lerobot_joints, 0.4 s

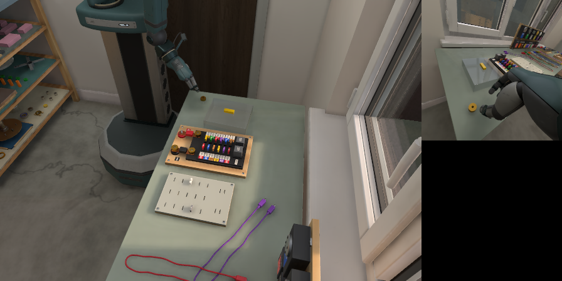R joints -63 49 138 -51 38, 223 391 785, -23 36 -91, 83 55 0, 19, tips 15 23 124, 15 71 125, 6 43 74. Torso joints 645. Base. Camera 1184 658 1533, -67 -14 -73, -20 98 -1
{"j1.pos": -62.9, "j2.pos": 48.9, "j3.pos": 138.2, "j4.pos": -51.1, "j5.pos": 37.7, "grip.pos": 20, "thumb_x.pos": 15.3, "thumb_y.pos": 22.6, "thumb_z.pos": 124.0, "index_x.pos": 15.5, "index_y.pos": 70.7, "index_z.pos": 125.1, "middle_x.pos": 6.3, "middle_y.pos": 43.2, "middle_z.pos": 74.2, "t1.pos": 645.3, "forward.pos": 0.0, "left.pos": 0.0, "turn_left.pos": 0.0}

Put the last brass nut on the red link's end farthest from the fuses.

{"j1.pos": -66.7, "j2.pos": 60.1, "j3.pos": 129.6, "j4.pos": -53.5, "j5.pos": 37.7, "grip.pos": 20, "thumb_x.pos": 15.4, "thumb_y.pos": 22.3, "thumb_z.pos": 124.0, "index_x.pos": 15.4, "index_y.pos": 70.8, "index_z.pos": 125.1, "middle_x.pos": 6.2, "middle_y.pos": 43.1, "middle_z.pos": 74.2, "t1.pos": 645.3, "forward.pos": 0.0, "left.pos": 0.0, "turn_left.pos": 0.0}
